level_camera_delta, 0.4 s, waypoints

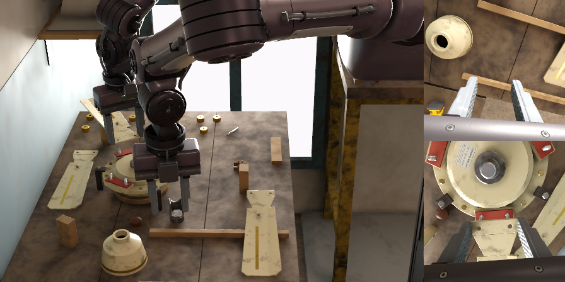R -213 758 1337, 0 100 0, -89 0 -46, 57. L -96 719 1010, 0 100 0, 99 0 14, 42. Base. Camera 861, -2 50 86, 100 3 0

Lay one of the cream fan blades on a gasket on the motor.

R500509500500500501489 L501500501500500500499 B500500500
